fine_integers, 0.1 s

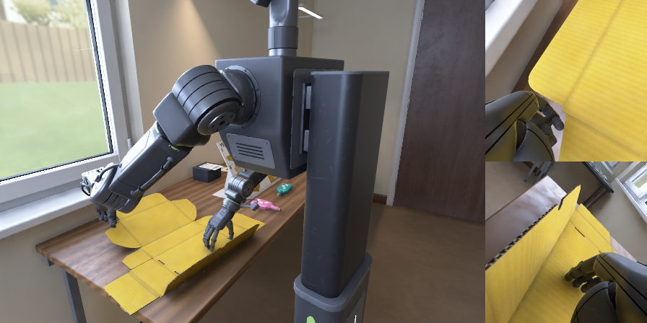R 292 -26 14, 6 1 -100, 9 100 1, 77, tips 12 -4 104, 18 85 105, 3 85 105, -11 86 102, -23 84 88. L 601 187 54, -28 5 -96, -87 42 28, 28, tips 12 -9 91, 14 -64 92, 5 -37 62, -8 -33 56, -18 -33 50. Base. Camera -310 551 552, 63 -72 -29, -76 -65 -1
29198,-2562,1355,1339,30804,151,7707,1239,-433,10359,1799,8520,10514,304,8548,10500,-1061,8585,10221,-2348,8445,8769,60060,18685,5391,15604,-24597,-2851,2820,1247,-947,9095,1356,-6375,9159,510,-3679,6201,-834,-3340,5572,-1794,-3278,5020,0,0,0

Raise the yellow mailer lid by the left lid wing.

29461,-2834,75,1525,30867,-453,7565,1535,-232,10462,1829,8533,10510,-97,8529,10711,-1055,8590,10218,-2363,8563,8750,60887,18825,2110,15743,-24785,-2585,2838,1250,-952,9095,1356,-6575,9059,586,-3676,6211,-844,-3326,5520,-1731,-3233,5023,23,0,-1
